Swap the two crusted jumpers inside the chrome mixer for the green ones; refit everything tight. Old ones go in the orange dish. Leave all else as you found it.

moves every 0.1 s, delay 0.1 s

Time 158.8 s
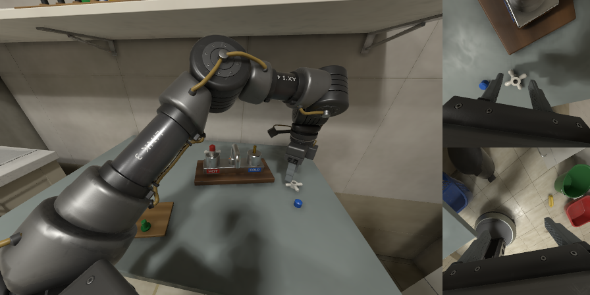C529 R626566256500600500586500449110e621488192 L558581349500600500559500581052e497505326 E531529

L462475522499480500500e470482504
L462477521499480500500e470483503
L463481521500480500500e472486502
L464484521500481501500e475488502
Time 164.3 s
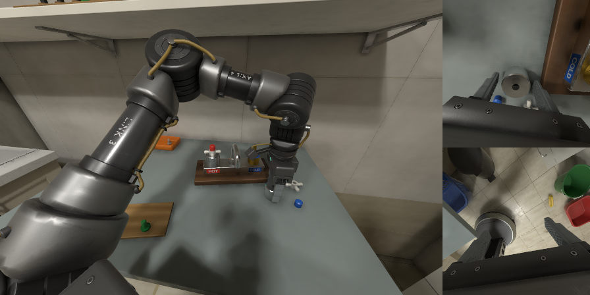C529 R626566256500600500586500449110e621488192 L541586335500600500513500599069e479503335 E531529

L496467512500506500500
L493469521500510500490
L489473529500513500500
L487475533500515500500
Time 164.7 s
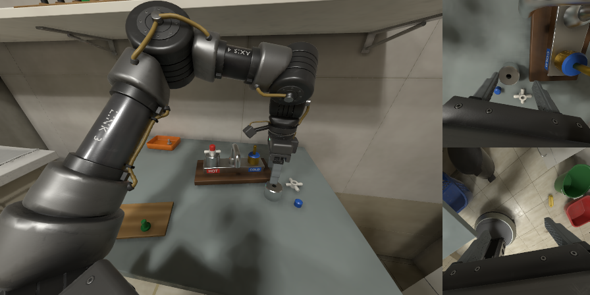C529 R626566256500600500586500449110e621487192 L539573341500600500522500597067e477495329 E531529

L487479534500516500500
L487482534500516500500
L487486533501516500500
L488488531501515500500
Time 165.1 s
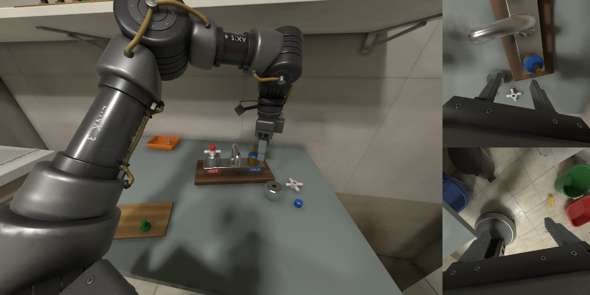C529 R626566256500600500586500449110e621487192 L533564357500600500546500589059e475491325 E531529

L491491525500512501500
L494493517500508501500
L497497508501504500500
hold
